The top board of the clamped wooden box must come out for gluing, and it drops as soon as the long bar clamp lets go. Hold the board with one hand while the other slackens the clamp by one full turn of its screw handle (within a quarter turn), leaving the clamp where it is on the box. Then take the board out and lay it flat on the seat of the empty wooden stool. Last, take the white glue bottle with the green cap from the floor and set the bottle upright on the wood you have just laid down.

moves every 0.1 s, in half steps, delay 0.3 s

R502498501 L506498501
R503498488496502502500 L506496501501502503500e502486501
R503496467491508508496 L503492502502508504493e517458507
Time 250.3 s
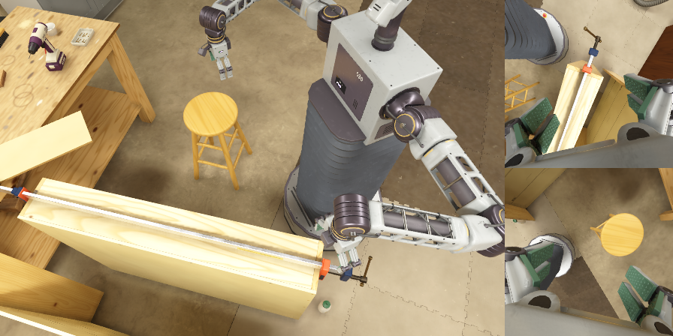C560 R454742513500600500463499593112e513703593 L543724317500600499537499407112e638701318

R505494440485512514500 L505486503503512506500e524446511
R503492419480516518497 L502480504504516509493e524458511
R500492405476518518500 L504474505505518512500
R495488400473520519496 L504470505507520511491
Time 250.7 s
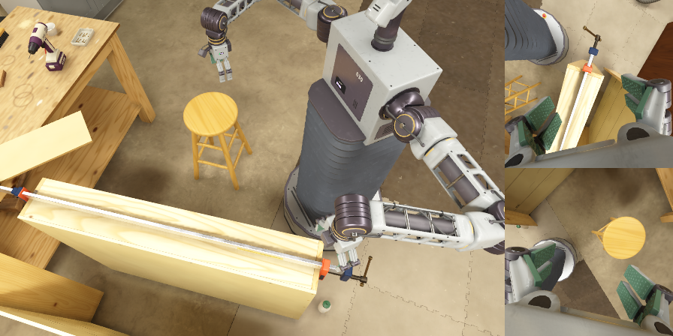C560 R454742509497600498465501594108e512703593 L543724317499600500535500406106e639697319

R494486399471520518500 L508466507509518512500
R489482399469518517496 L511462509511516513487
R486478400468518516500 L520454514510514515500
R481476401467518513496 L530448515512510516486
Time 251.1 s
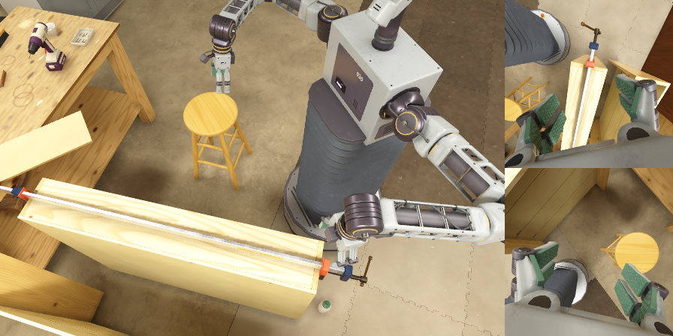C560 R453740488481596481478514596101e508703589 L543718317492600505521507402091e644689322

R477472404465518512500 L541446517512506516500
R471468407466518510496e465504461 L547450515510502515485
R467464409465516508500 L552456514510498515500
R463462412464514507496 L556462511510496515484
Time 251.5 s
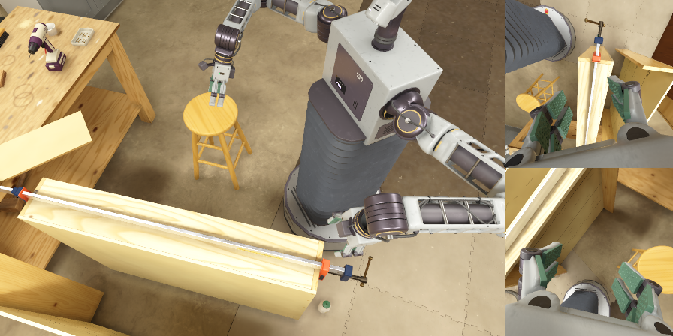C560 R450737466468588464488534593094e500705583 L548709320482597514511517402070e652682327

R463464416463514504500 L560468507508496514500
R460460421461514503496 L563472507507498516487
R458458425461512503500 L565476503507500516500
R459458428461510503496 L566480501507500516489
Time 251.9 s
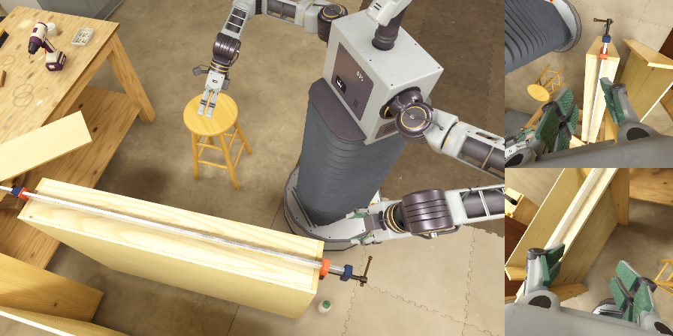C560 R443730447459575448496555583086e493707574 L559701322471593521510524404046e666676338

R460458433462508501500 L567484497507502516500
R461460436461508500497 L566488494506504517490
R462460439460508502500 L566492494506506517500
R465462441461506503497 L567494492506508517492
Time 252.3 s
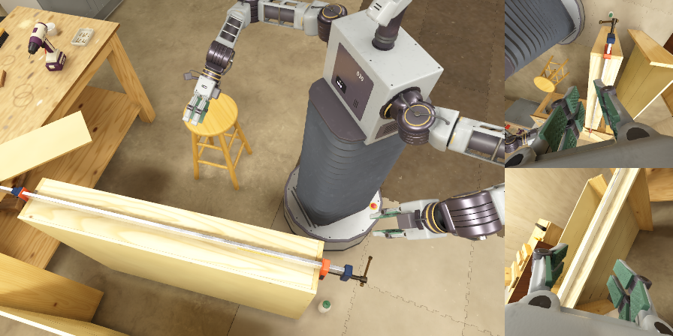C560 R434722431454559434502575566078e488710565 L572697322459588525507530405027e679678350

R466462443461504503500e487526462 L565496491506510517500
R469466445460502502497 L566498490506512517495
R471468446460502505500 L563500490506512517500
R474470448460500505500 L560500488504512516495e509544508
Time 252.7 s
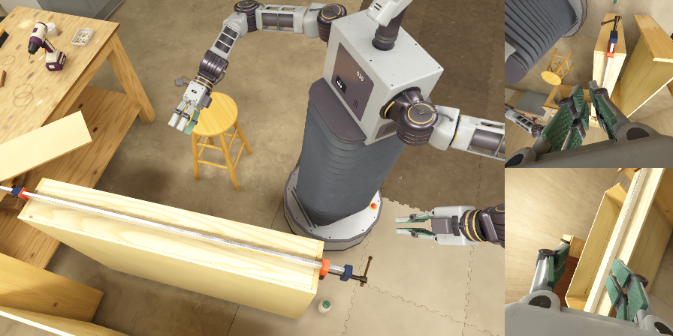C560 R427714417450539422504590543073e484715557 L586696320449580532497535406012e687685360

R478472455463500504500 L552502491505512515500e504548498
R482478464468500503497 L542502492505512512500e502538497
R488480472477500503500 L531500495502510508500e499518495
R491488483484500504500 L523500497501506505500
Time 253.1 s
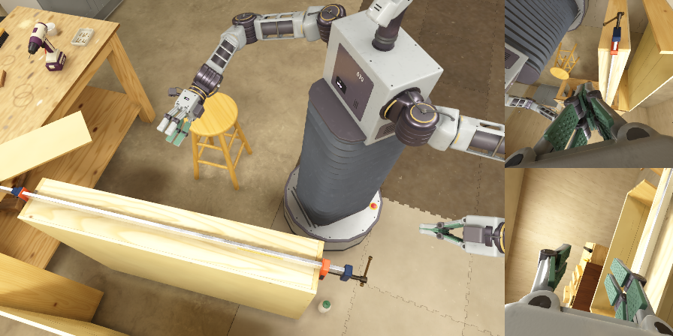C560 R422709406450518415502598520070e483723548 L597697318443572539486538408000e692694365

R495490493489500503500 L515498502501504503500
hold
L502496504500500500500
hold
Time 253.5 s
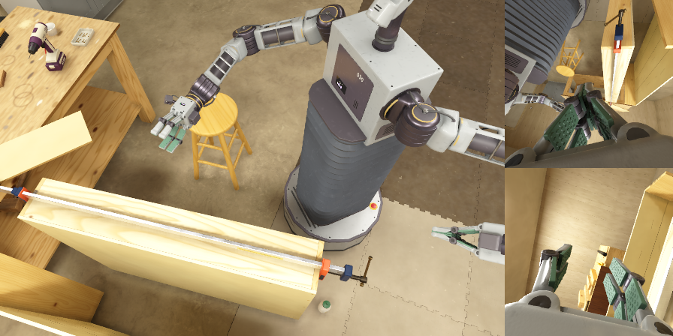C560 R419706399450502413500600502067e483731540 L604698316440567544477539411000e692700365

L501498503
hold
hold
R503496506 L501494505
hold
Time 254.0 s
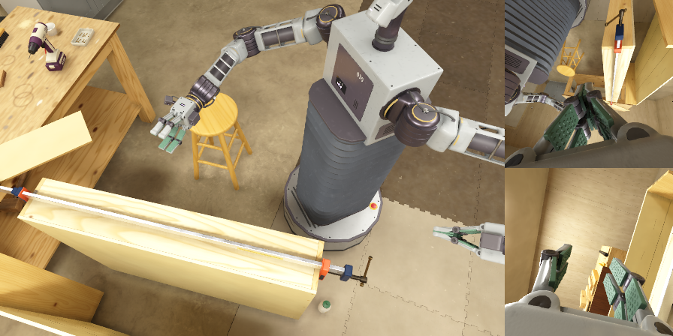C560 R418705398450500413500600500067e483733539 L605698316440566545476539411000e692700365

L503496506
hold
hold
hold
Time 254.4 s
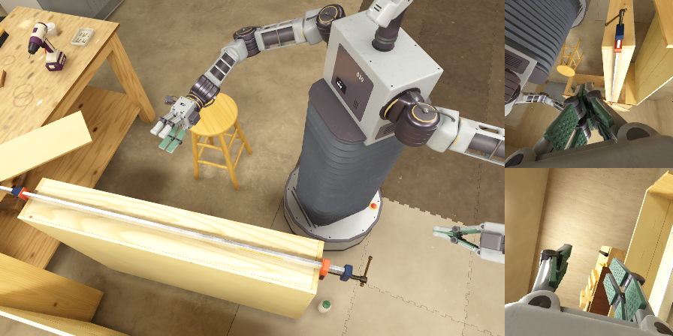C560 R419705399450500413500600500067e483733539 L605698316440566545476539411000e692700365

R501498503 L501500503
R502506504e498506499 L501506503e499508495
R502514504e498514499 L501514503e499518495
R501522505e498524499 L502520504e499526495
R500524504e499530497 L502524504e498530496
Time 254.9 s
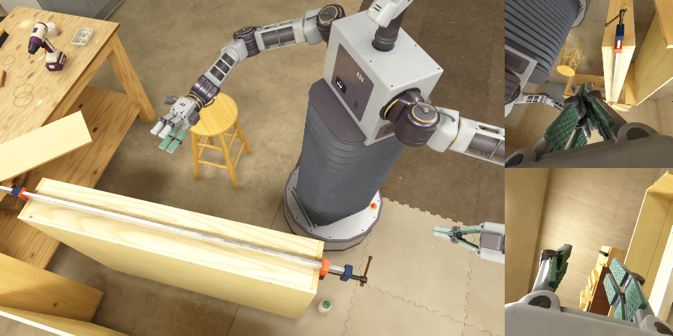C560 R419705399450500413500600500067e483733539 L605698316440566545476539411000e692700366

R501534503e499538497 L502534504e498536496
R501540503e499542497 L500540504e498542496
R502546504e499546497 L500546504e499544497
R502550504e501550498 L501548503e499546497
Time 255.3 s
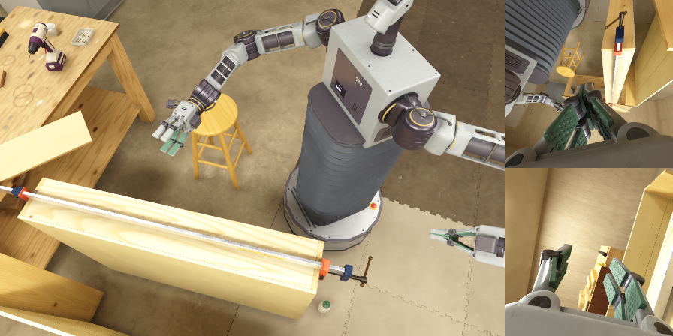C560 R419711399450500413500600500067e483738540 L605704316440566545476539411000e692705366

R502550504e502550497 L502548504e499546497
R501538503e499542497 L502538504e498542496
R501534503e498540496 L502536504e498540496
R502540504e499544497 L501542503e498544496
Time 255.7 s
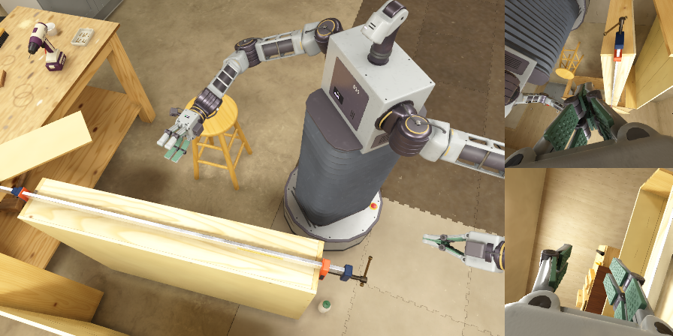C560 R419721399450500413500600500067e484747540 L605713316440566545476539411000e692714366

R502540504e499542497 L501540503e498542496
R501536503e499540497 L501538503e498540496
R501536503e499538497 L502536504e498538496
R501536503e499538497 L502534504e498538496
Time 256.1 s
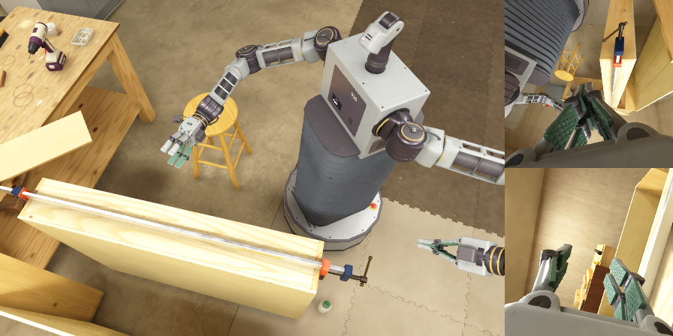C560 R419730399450500413500600500067e484757540 L605723316440566545476539411000e692724366

R502534504e499538497 L501534503e498536496
R502536504e499538497 L501534503e498538496
R501536503e499538497 L501536503e498538496
R501536503e499538497 L502536504e499538497
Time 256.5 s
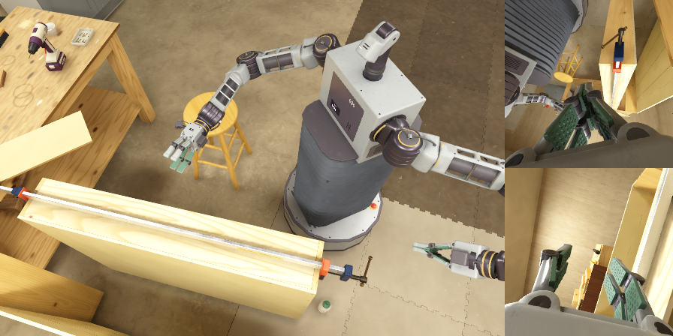C560 R418739399450500413500600500067e484765540 L605731316440566545476539411000e692732366

R502536501e499538497 L502536504e499538497
R502532504e499536497 L501532503e498536496
R502534504e499536497 L501534503e498536496
R501532503e498536499 L501532503e498534496
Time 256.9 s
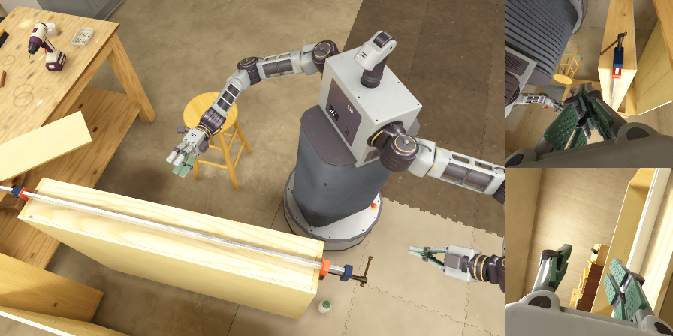C560 R418747399450500413500600500067e484774540 L605740316440566545476539411000e692741366

R501538503e499540497 L502538504e499540497
R501534503e499540497 L501536503e498538496
R502538504e499542497 L501538503e499540497
R502538504e499542497 L501538503e498542496
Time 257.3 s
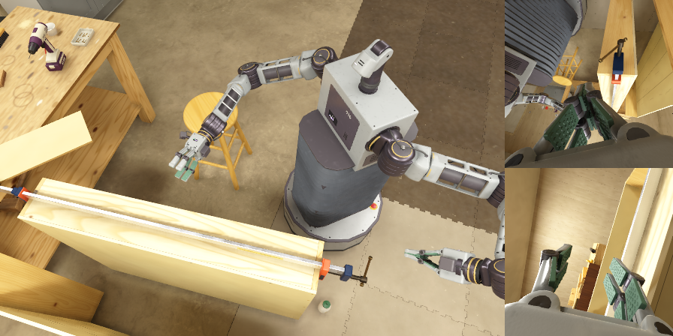C560 R419755399450500413500600500067e484781540 L605747316440566545476539411000e692748366

R501540503e499540497 L502538504e498542496
R502536501e499538497 L501536503e499538497
R502536501e499538497 L501536503e499538497
R501536503e499538497 L501536503e499538497
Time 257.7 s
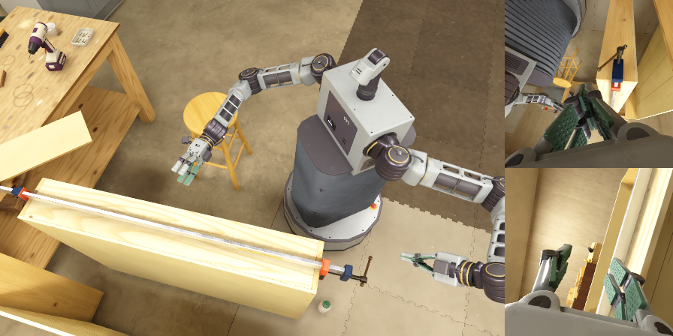C560 R419764399450500413500600500067e484790540 L605756316440566545476539411000e692757366

R501534503e498538499 L502534504e499538497
R502540504e498544499 L502540504e499542497
R502542504e498546499 L502542501e498544496
R501544503e499546497 L502544501e498546496
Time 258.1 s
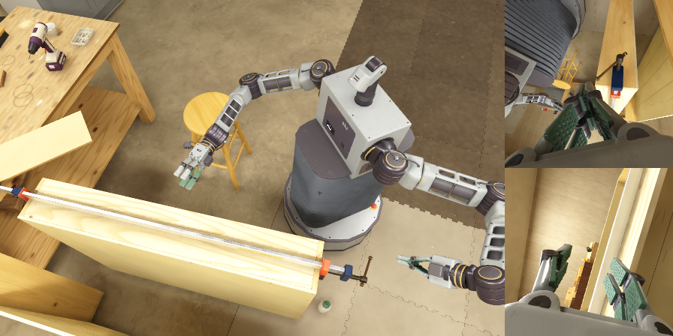C560 R419773399450500413500600500067e484798539 L605766316440566545476539411000e692766366

R501542503e499544497 L501542503e498544496
R501542503e499544497 L501542503e499544497
R501542503e499546497 L501542503e499544497
R501544503e499546497 L501542503e499546497
